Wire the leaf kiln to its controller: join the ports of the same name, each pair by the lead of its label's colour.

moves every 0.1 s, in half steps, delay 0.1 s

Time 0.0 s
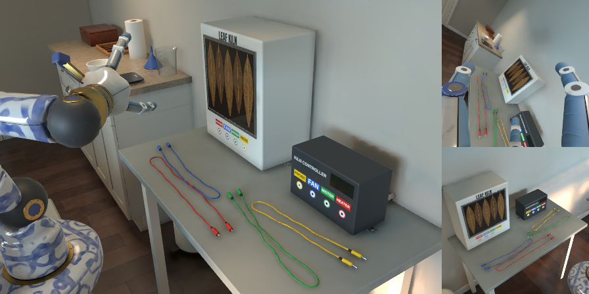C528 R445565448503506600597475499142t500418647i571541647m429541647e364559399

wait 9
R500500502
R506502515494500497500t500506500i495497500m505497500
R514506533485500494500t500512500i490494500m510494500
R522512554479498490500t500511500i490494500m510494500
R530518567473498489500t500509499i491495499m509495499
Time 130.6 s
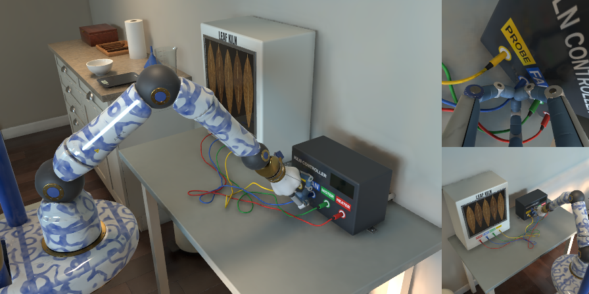C528 R553677508561573531571466439001t500491633i504503630m492506634e461576467

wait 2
R498500498t500507494i495497495m509493491
Rt500496498i506503500m499499496
R496500496t500484500i517509502m487506498
R491496495t500480501i521512503m482509500
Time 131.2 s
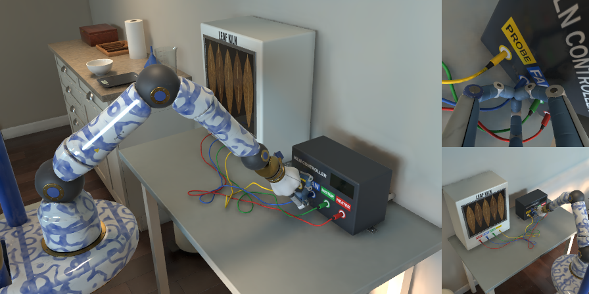C528 R553677508561573531571466439004t500489632i507504630m491506632e460576467

R483484492t500484501
R474468487e475472477
R461450478i503502500
R452438469
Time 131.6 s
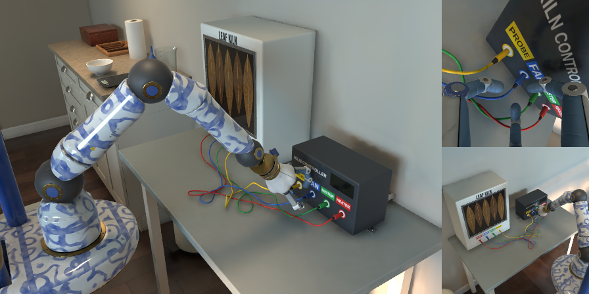C528 R548672506561573531571466439043t500470633i526515633m475515633e457572465

R446434468502500502500
R444434466
R442434466
R444436470
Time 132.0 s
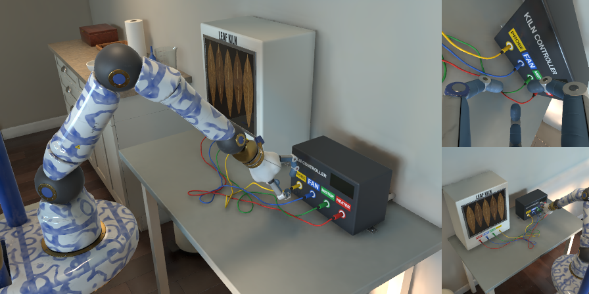C528 R536658498561573531571466438044t500470633i526515633m474515633e444561455

R453446473
R463456476502500500500
R474468483
R481478488
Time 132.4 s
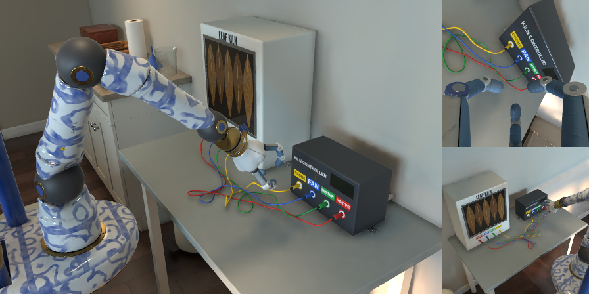C528 R526648492562573531571466438044t500470633i526515633m474515633e430555444

R491488493
R498496498
hold
hold
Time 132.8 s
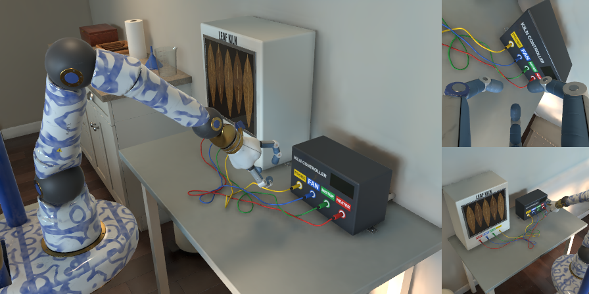C528 R524646491561573531571466439044t500470633i526515633m474515633e426555441

hold
hold
hold
hold
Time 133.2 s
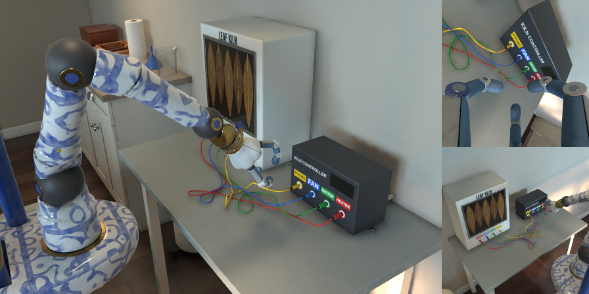C528 R524646491561573531571466439044t500470633i526515633m474515633e426555441

hold
hold
hold
hold
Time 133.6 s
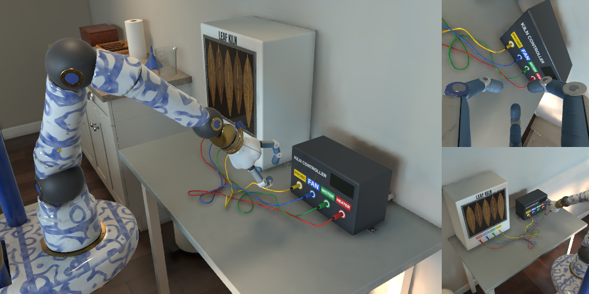C528 R524646491561573531571466439044t500470633i526515633m474515633e426555441

done
